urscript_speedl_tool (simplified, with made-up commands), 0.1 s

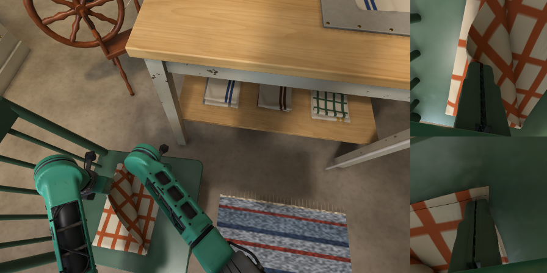R -176 772 133, 0 100 0, 99 0 -14, 0. L -335 680 74, 0 100 0, 99 0 -15, 2. Base. Camera 1224, 0 93 36, 100 0 0

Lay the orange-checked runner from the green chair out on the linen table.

right: speedl(in_tool([0.002, -0.002, -0.031, 0.00, 0.00, 0.00]), a=5)
right: rq_move(255)
left: speedl(in_tool([0.000, 0.000, 0.000, 0.00, 0.00, 0.00]), a=5)
left: rq_move(255)
set_base([0.000, 0.000, 0.00])
